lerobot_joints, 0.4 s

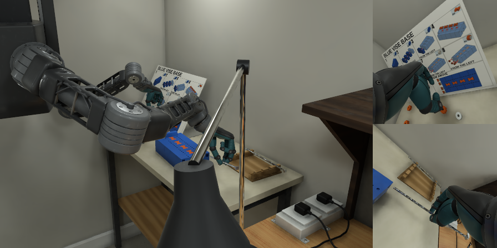R joints 55 63 -71 109 32 -72 55, 560 -355 88, -1 -26 -96, 99 -12 2, 1, tips 15 39 124, 23 55 125, 6 55 125, -10 43 56. L joints 22 21 -30 115 -7 -102 56, 537 198 120, 8 4 -100, -86 -50 -9, 14, tips 18 -27 106, 17 -68 107, 6 -43 75, -10 -40 66. Torso joints 427. Base. Camera -1 -1218 595, 42 84 -34, 90 -44 0
{"right_j1.pos": 54.8, "right_j2.pos": 63.2, "right_j3.pos": -70.6, "right_j4.pos": 108.6, "right_j5.pos": 31.5, "right_j6.pos": -71.6, "right_j7.pos": 54.9, "right_grip.pos": 1, "right_thumb_x.pos": 15.4, "right_thumb_y.pos": 39.1, "right_thumb_z.pos": 123.9, "right_index_x.pos": 23.2, "right_index_y.pos": 55.1, "right_index_z.pos": 125.4, "right_middle_x.pos": 6.0, "right_middle_y.pos": 54.7, "right_middle_z.pos": 124.9, "right_ring_x.pos": -10.2, "right_ring_y.pos": 42.8, "right_ring_z.pos": 55.7, "left_j1.pos": 22.1, "left_j2.pos": 20.6, "left_j3.pos": -30.0, "left_j4.pos": 115.4, "left_j5.pos": -7.4, "left_j6.pos": -102.3, "left_j7.pos": 56.4, "left_grip.pos": 14, "left_thumb_x.pos": 17.8, "left_thumb_y.pos": -26.6, "left_thumb_z.pos": 106.2, "left_index_x.pos": 17.5, "left_index_y.pos": -67.6, "left_index_z.pos": 107.3, "left_middle_x.pos": 6.2, "left_middle_y.pos": -43.4, "left_middle_z.pos": 74.7, "left_ring_x.pos": -10.2, "left_ring_y.pos": -40.4, "left_ring_z.pos": 66.4, "t1.pos": 427.5, "forward.pos": 0.0, "left.pos": 0.0, "turn_left.pos": 0.0}

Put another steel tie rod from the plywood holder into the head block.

{"right_j1.pos": 55.2, "right_j2.pos": 62.1, "right_j3.pos": -71.0, "right_j4.pos": 110.4, "right_j5.pos": 29.5, "right_j6.pos": -75.6, "right_j7.pos": 55.8, "right_grip.pos": 0, "right_thumb_x.pos": 16.3, "right_thumb_y.pos": 50.3, "right_thumb_z.pos": 119.8, "right_index_x.pos": 22.2, "right_index_y.pos": 49.7, "right_index_z.pos": 123.5, "right_middle_x.pos": 6.2, "right_middle_y.pos": 50.7, "right_middle_z.pos": 122.5, "right_ring_x.pos": -10.2, "right_ring_y.pos": 42.0, "right_ring_z.pos": 56.3, "left_j1.pos": 22.1, "left_j2.pos": 20.5, "left_j3.pos": -30.0, "left_j4.pos": 115.4, "left_j5.pos": -7.4, "left_j6.pos": -102.3, "left_j7.pos": 56.4, "left_grip.pos": 15, "left_thumb_x.pos": 17.8, "left_thumb_y.pos": -26.5, "left_thumb_z.pos": 106.2, "left_index_x.pos": 17.4, "left_index_y.pos": -67.7, "left_index_z.pos": 107.4, "left_middle_x.pos": 6.4, "left_middle_y.pos": -43.4, "left_middle_z.pos": 74.5, "left_ring_x.pos": -9.7, "left_ring_y.pos": -40.4, "left_ring_z.pos": 66.2, "t1.pos": 427.5, "forward.pos": -0.2, "left.pos": 0.0, "turn_left.pos": 0.0}
